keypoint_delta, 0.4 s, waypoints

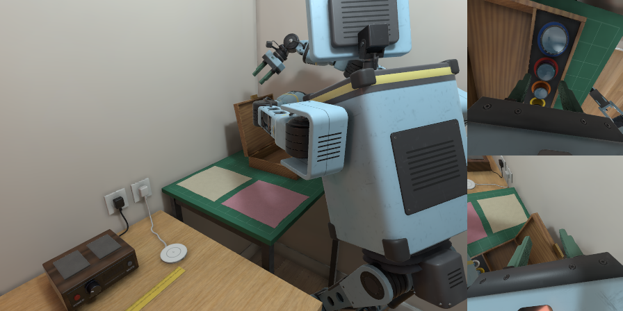R 111 131 1306, -74 67 5, -40 -51 76, 56. L 333 453 1225, 0 100 0, 75 0 -66, 56. Base. Camera 1411, -2 37 93, 100 6 0

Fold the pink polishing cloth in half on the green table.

R500500500 L487479485499499499499499499
